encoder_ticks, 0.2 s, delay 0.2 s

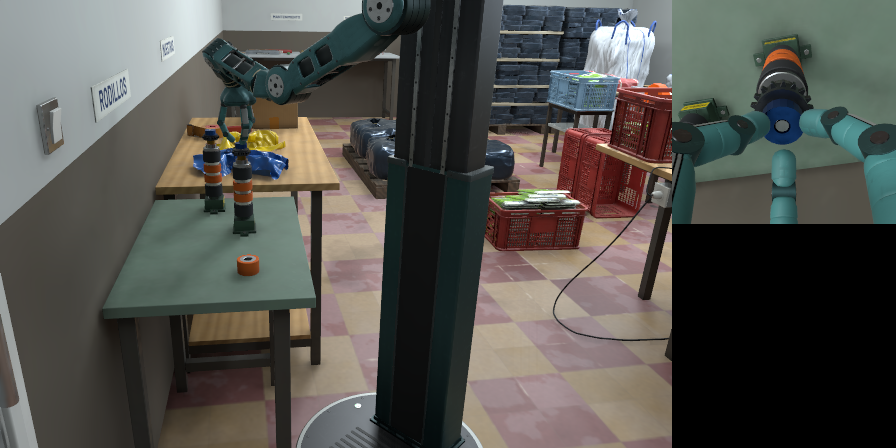R joints 87 53 56 -40 -99 -109, 43 -568 284, 1 0 -100, 98 21 1, 25, tips 0 -20 152, 19 11 154, -18 10 152. Torso joints 766. Base. Camera 1015 725 636, -68 -64 -36, -69 73 2
3036,2655,2680,1597,923,810,25,0,-20,152,19,11,154,-18,10,152,766,0,0,2048

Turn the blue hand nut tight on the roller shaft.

3080,2536,2921,1864,1108,251,25,0,-21,152,18,10,153,-18,11,152,766,0,0,2048
